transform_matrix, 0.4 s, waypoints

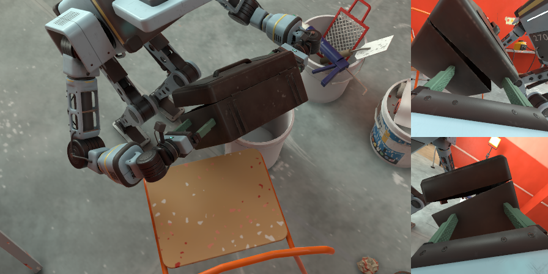R 524 -148 750, -9 98 -16, 73 18 66, 105. L 499 256 610, -2 -100 7, -99 1 -16, 108. Camera 1070 -650 1975, -35 34 -87, 71 71 -1
right matrix: -0.675 0.732 -0.093 0.524 0.057 0.178 0.982 -0.148 0.736 0.658 -0.162 0.750; gripper: 0.105
left matrix: -0.155 -0.988 -0.023 0.499 0.068 0.012 -0.998 0.256 0.986 -0.156 0.065 0.610; gripper: 0.108

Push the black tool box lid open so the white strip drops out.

right matrix: -0.691 0.713 -0.123 0.519 0.029 0.197 0.980 -0.132 0.723 0.673 -0.156 0.748
left matrix: -0.070 -0.996 -0.060 0.498 0.074 0.054 -0.996 0.242 0.995 -0.074 0.070 0.623; gripper: 0.105
